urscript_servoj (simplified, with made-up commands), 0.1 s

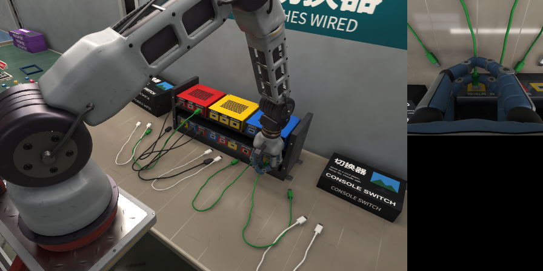R joints 20 57 99 1 23 -111, 721 -190 868, 2 0 -100, -1 100 0, 0, tips 19 -1 146, 18 7 146, -18 12 145, -18 -11 145. Torso joints 564. Base. Camera 66 -386 1481, 66 46 -59, 58 -81 2
servoj([0.3407, 0.9903, 1.7225, 0.0199, 0.4100, -1.9389])
rq_move(255)
set_thumb([0.019, -0.001, 0.146])
set_index([0.018, 0.007, 0.146])
set_middle([-0.018, 0.012, 0.145])
set_ring([-0.018, -0.011, 0.145])
set_torso([0.564])
set_base([0.000, 0.000, 0.0000])

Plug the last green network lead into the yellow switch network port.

servoj([0.3393, 0.9900, 1.7092, 0.0202, 0.4219, -1.9377])
set_thumb([0.019, 0.037, 0.113])
set_index([0.018, -0.044, 0.097])
set_middle([-0.018, -0.037, 0.103])
set_ring([-0.018, 0.038, 0.103])
